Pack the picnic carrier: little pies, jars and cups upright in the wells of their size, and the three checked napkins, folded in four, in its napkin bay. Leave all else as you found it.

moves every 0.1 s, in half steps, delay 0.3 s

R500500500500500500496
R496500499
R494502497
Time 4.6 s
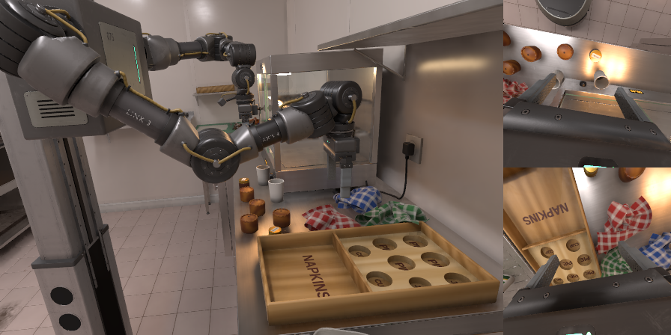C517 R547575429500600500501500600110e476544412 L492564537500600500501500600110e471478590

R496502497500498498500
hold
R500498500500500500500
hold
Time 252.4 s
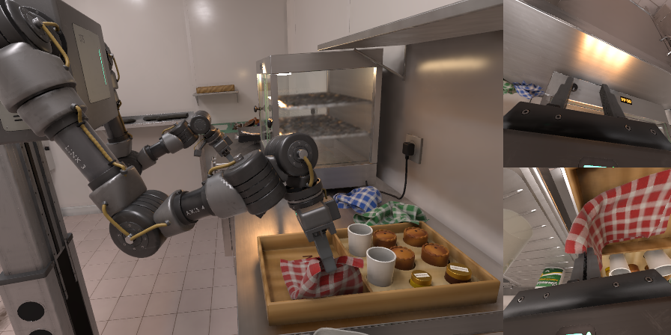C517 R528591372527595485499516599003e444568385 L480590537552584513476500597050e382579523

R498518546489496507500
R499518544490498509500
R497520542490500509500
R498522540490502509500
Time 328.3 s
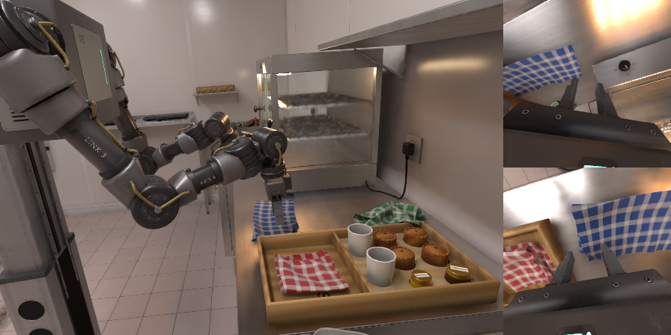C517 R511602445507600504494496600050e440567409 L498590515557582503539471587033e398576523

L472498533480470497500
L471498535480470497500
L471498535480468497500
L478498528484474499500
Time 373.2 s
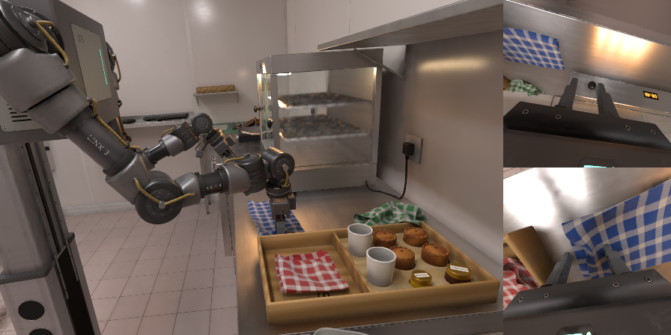C517 R512617447500600502498498600057e442565412 L485589528559581504494500600035e386578508

R500506506
R499506508502500501500
R499506508503500499497
hold
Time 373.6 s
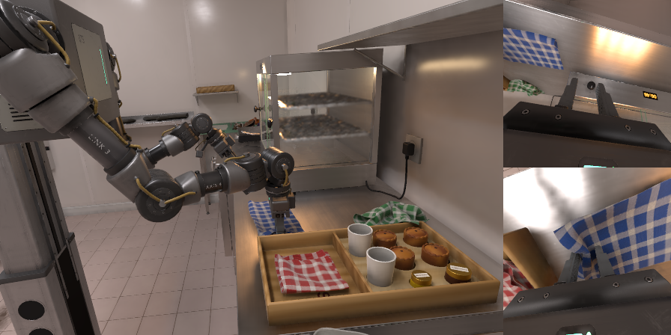C517 R512617449500600503498497600031e442565413 L485589529559581504494500600035e386578508

hold
hold
hold
hold
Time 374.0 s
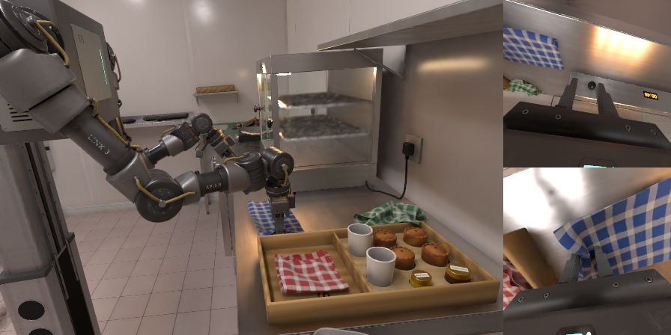C517 R512617449501600504498496600028e442565413 L485589529559581504494500600035e386578508

R498506506502500501503
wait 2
R499506504502500501497
hold
R499506504502500501493
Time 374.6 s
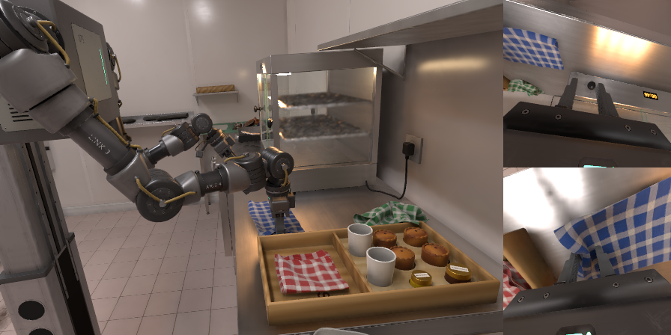C517 R512617449500600504498496600032e442565413 L485589529559581504494500600035e386578508

R500504506
R499504510502500501492
R498504512
R499504508502500501493
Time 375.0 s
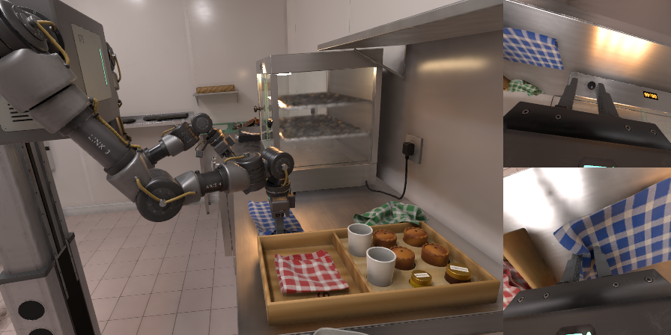C517 R512617449500600504498496600025e442565413 L485589529559581504494500600035e386578508

R499504508
R499504508500500500496
R499504508
R499504508
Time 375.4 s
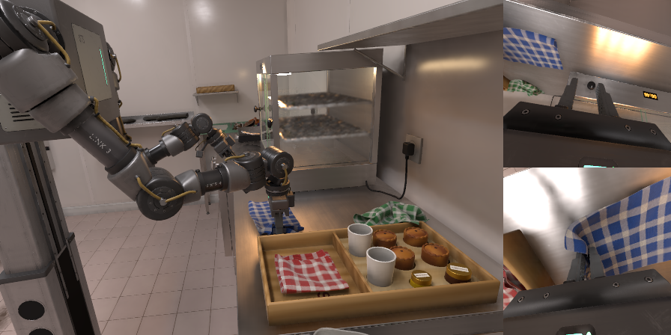C517 R511617451500600505498495600011e442565414 L485589529559581504494500600035e386578508

R500504506
R501504504
hold
hold
